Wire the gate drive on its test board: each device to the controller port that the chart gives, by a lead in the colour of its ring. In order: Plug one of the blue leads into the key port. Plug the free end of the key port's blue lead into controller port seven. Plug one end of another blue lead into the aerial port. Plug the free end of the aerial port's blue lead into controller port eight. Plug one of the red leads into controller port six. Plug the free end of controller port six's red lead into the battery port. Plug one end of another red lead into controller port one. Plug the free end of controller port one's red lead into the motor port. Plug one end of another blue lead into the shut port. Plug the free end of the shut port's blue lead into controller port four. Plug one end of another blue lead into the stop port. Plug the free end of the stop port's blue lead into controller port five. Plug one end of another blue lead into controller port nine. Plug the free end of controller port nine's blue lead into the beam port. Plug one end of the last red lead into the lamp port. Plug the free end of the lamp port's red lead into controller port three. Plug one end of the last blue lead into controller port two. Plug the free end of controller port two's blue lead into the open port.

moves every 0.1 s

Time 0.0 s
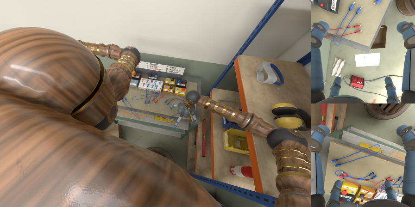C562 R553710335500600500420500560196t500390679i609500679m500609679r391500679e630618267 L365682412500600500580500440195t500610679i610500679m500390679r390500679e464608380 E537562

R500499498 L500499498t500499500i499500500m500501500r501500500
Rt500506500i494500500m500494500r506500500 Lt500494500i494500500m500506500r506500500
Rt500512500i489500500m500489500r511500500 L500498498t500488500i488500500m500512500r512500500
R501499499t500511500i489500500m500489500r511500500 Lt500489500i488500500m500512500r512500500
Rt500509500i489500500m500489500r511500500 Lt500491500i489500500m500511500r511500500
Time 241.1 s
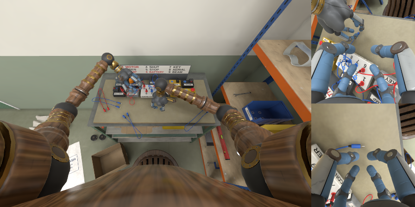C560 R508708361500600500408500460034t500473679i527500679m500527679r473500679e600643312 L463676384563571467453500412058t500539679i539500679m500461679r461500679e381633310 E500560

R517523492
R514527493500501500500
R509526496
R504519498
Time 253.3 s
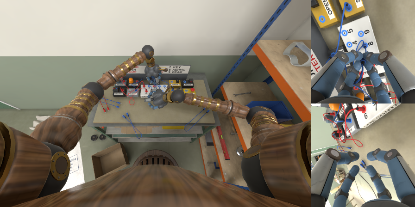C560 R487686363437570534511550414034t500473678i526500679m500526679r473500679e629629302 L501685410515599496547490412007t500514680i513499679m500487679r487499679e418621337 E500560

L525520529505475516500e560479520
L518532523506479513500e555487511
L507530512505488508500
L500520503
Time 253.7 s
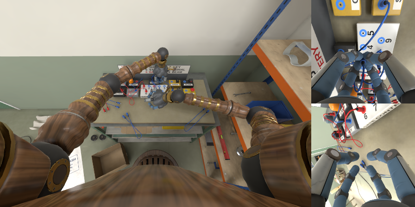C560 R487686363437570534510550414034t500473678i526500679m500526679r473500679e628629302 L508696420496600503571505429007t500514680i513499679m500487679r487499679e439615343 E500560

L496510499
hold
hold
hold
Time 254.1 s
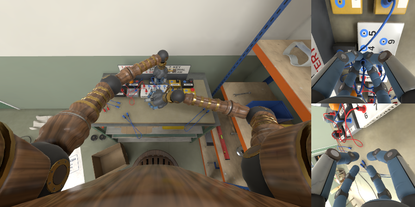C560 R487686363437570534511550414034t500473678i526500679m500526679r473500679e629629302 L508699421496600504571506430007t500514680i513499679m500487679r487499679e440617342 E500560

L500499499
hold
L498499499
L497499499
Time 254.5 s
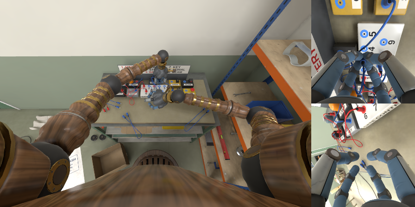C560 R487686363437570534510550414034t500473678i526500679m500526679r473500679e628629302 L508699421496600504571506430007t500514680i513499679m500487679r487499679e439617342 E500560

hold
hold
hold
L500505498
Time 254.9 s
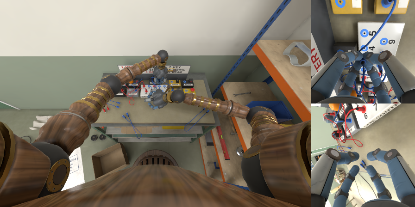C560 R487686363437570534511550414034t500473678i526500679m500526679r473500679e628629302 L508699421496600504571506430007t500514680i513499679m500487679r487499679e439617342 E500560

L500512497
L499513497
L499511498
L499508499
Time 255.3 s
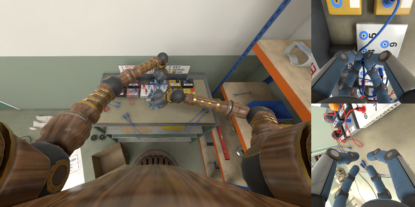C560 R487686363437570534510550414034t500473678i526500679m500526679r473500679e628629302 L508704421496600504571506430007t500514680i513499679m500487679r487499679e441619341 E500560

L499506499
L499504499
L499504498
hold
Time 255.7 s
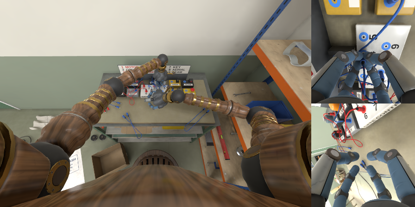C560 R487686363437570534511550414034t500473678i526500679m500526679r473500679e628629302 L508707421496600504571506430007t500514680i513499679m500487679r487499679e442619341 E500560

hold
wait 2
L499500499t500473481i462501471m500537472r537501471
L499501499t500467476i455501462m500544463r544501462
L499505498t500467475i454501461m500545462r545501461
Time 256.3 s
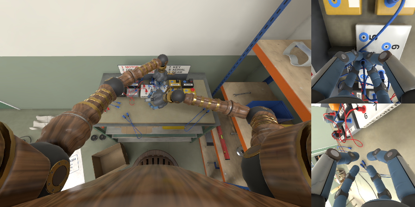C560 R487686363437570534510550414034t500473678i526500679m500526679r473500679e628629302 L508708421496600504571506430007t500513679i513499679m500487679r487499679e442619341 E500560

L499508498t500467475i454501460m500545461
L499510499
L499510498
L499511498
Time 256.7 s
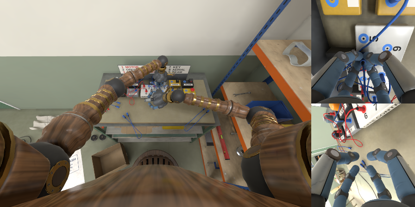C560 R487686363437570534511550414034t500473678i526500679m500526679r473500679e628629303 L508710421495600504571506430006t500513679i513499679m500487679r487499679e444620341 E500560

L499512498
hold
hold
hold
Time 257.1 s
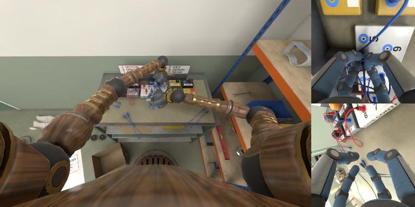C560 R487686364437570534511550414034t500473678i526500679m500526679r473500679e628629304 L509710422496600505571507430006t500513679i513499679m499487679r487499679e445620341 E500560

L499506498
L499500498e500497502
L499498498
L499497498
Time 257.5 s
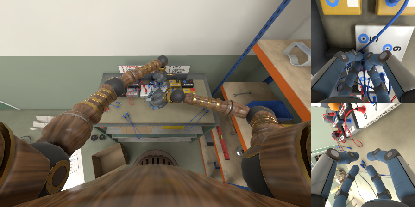C560 R487686363437570533511550414034t500473678i526500679m500526679r473500679e628629302 L508710421495600504571506430006t500513679i513499679m500487679r487499679e443619341 E500560

hold
hold
hold
hold
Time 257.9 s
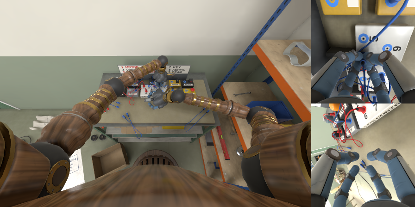C560 R487686363437570534510550414034t500473678i526500679m500526679r473500679e628629302 L508710421496600504571506430006t500513679i513499679m500487679r487499679e443619340 E500560

R506500498498502500500
R515502498494506501500
R530504499488512502500
R543507500482519503500e519500475
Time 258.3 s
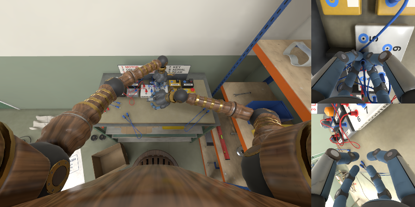C560 R495687362439573533501542409034t500473678i526500679m500526679r473500679e633629297 L509710420496600504571506430006t500513679i513499679m500487679r487499679e443619340 E500560

R552508500477525504500e518504468
R554508500473530504500e514507468
R551508500473533503500
R547508500473535503500
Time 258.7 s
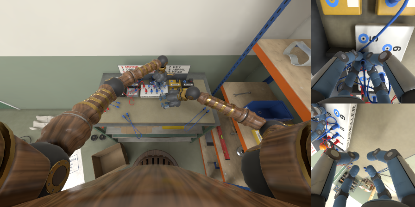C560 R518691363448580528459505409034t500473678i526500679m500526679r473500679e639632282 L508710421495600504571506430006t500513679i513499679m500487679r487499679e442619340 E500560

R545507501474536502500
R543506501475536501500
R542506500477537501500
R541507500478538500500
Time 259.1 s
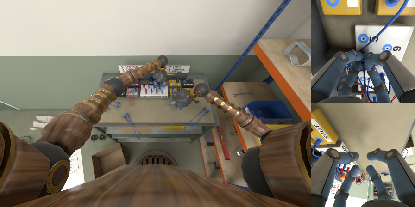C560 R538694363458588523418475448034t500473678i527500679m500526679r473500679e639636272 L508710421496600504571506430006t500513679i513499679m500487679r487499679e442619340 E500560

R540507500479539499500
R539506500480539499500
R541506500482540498500
R541506500483540497500
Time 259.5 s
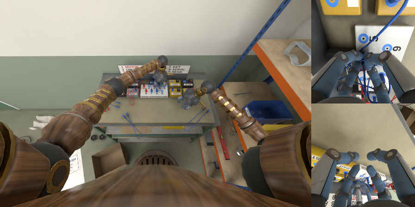C560 R556697364470594516406468511034t500473678i527500679m500526679r473500679e636641266 L508710421496600504571506430006t500513679i513499679m500487679r487499679e442619340 E500560

R542506501484541497500
R542507501486541496500
R544507500487541495500
R546508500488542494500
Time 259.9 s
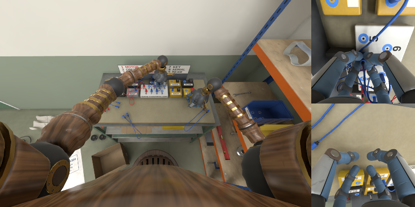C560 R576700364483598509430481569034t500473678i527500679m500526679r473500679e632646263 L508710421496600504571506430006t500513679i513499679m500487679r487499679e442619340 E500560

R550508501490543493500
R553508500491542493500
R553508500493537493500
R548508500495530494500
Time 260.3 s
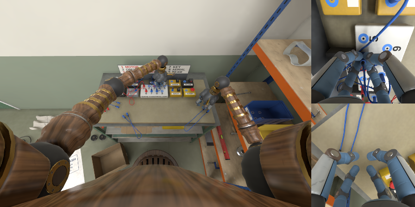C560 R596704364493600503476495597034t500473678i527500679m500526679r473500679e629649262 L508710421496600504571506430006t500513679i513499679m500487679r487499679e442619340 E500560

R535505500498520495500
R521503500499512496500
R509501499
R502499499
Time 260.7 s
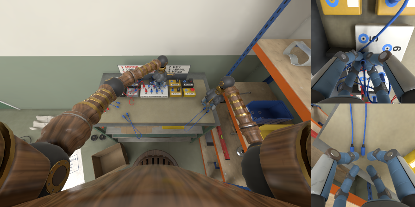C560 R610706364499600500503500600034t500473678i527500679m500526679r473500679e628650262 L508710421496600504571506430006t500513679i513499679m500487679r487499679e442619340 E500560

hold
hold
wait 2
R498498499
hold
